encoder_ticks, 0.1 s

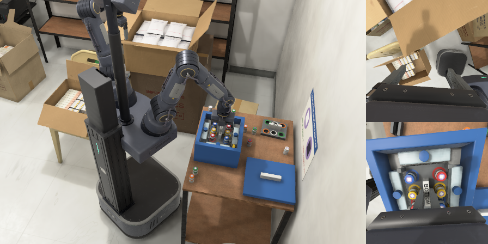R joints 27 4 -14 125 -22 40 -59, 264 -411 132, 0 0 -100, 55 -84 0, 13. L joints 28 -2 -4 98 -18 74 -29, 311 455 292, 0 0 -100, 0 -100 0, 110. Torso joints 512. Base. Camera -754 -1111 1436, 51 48 -72, 71 -71 2
2352,2097,1885,3468,1800,2501,1382,13,2371,2020,2005,3167,1846,2888,1720,110,512,0,0,2048

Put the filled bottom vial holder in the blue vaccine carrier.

2365,2150,1875,3482,1796,2432,1383,7,2371,2020,2004,3167,1846,2888,1720,110,512,0,0,2048
